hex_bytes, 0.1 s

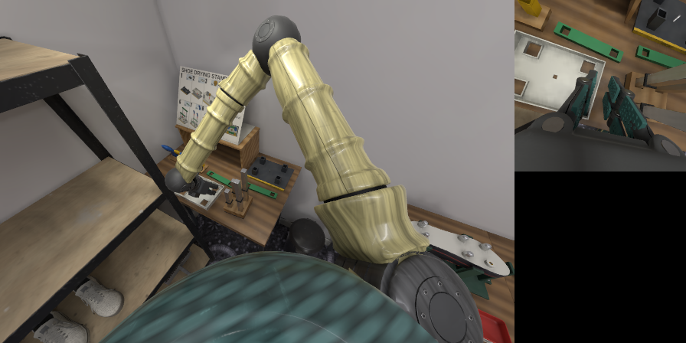R -216 651 477, 21 86 47, 91 0 -42, 22. Base. Head -25 48. Camera 754, 0 74 67, 100 0 0

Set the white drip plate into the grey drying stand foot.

7EE8048807F580380FCDD800800800800800
